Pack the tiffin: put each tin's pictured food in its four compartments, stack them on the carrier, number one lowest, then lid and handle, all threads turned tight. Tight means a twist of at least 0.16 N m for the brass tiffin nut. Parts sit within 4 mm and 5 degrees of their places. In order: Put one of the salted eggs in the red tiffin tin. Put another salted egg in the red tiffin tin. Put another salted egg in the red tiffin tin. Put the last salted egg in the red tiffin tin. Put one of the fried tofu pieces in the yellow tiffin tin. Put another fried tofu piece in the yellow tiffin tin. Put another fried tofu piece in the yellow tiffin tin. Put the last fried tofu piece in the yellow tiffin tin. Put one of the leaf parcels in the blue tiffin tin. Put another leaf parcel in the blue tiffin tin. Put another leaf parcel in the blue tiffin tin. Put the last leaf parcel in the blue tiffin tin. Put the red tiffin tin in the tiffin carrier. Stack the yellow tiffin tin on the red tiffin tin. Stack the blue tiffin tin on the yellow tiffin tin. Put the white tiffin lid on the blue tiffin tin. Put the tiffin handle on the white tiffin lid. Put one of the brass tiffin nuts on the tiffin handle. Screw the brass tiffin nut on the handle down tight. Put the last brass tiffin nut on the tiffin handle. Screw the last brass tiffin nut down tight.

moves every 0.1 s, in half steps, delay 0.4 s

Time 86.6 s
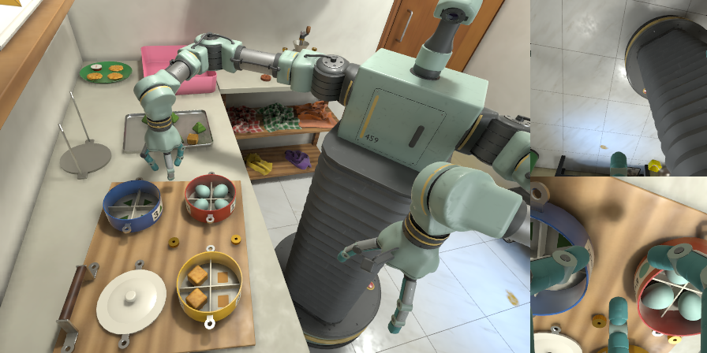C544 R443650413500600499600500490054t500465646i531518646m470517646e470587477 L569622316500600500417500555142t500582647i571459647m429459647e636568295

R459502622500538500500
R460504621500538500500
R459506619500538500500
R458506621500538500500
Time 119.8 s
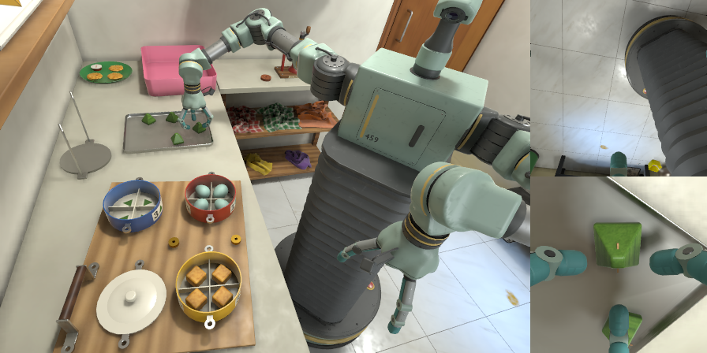C544 R448674500501600500532499405056t500464637i531517637m469518637e506581522 L569622316500600500417500555142t500582647i571459647m429459647e636568295

hold
hold
Rt500502498i496498495m503498495
Rt500505496i496498496m504497496
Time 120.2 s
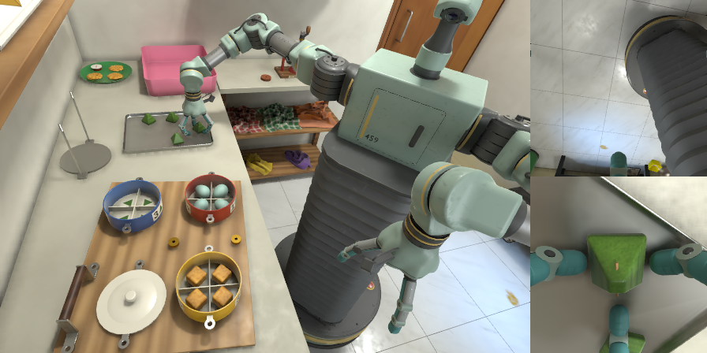C544 R448679500501600500532500405055t500464637i531517637m469518637e505583521 L569622316500600500417500555142t500582647i571459647m429459647e636568295

Rt500505496i496498497m504497497
Ri496498499m504497499
hold
Ri499500499
Rt500500502i497498499m503499499
Rt500502501i495496497m505498497
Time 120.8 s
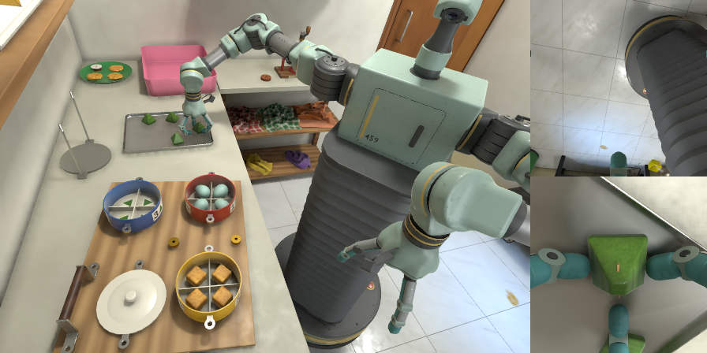C544 R448679500501600500532500405047t500468634i527516633m473516633e505583521 L569622316500600500417500555142t500582647i571459647m429459647e636568295

Rt500504500i493494496m507496496
Rm505497497
Rt500507495i493494497m505497498
hold
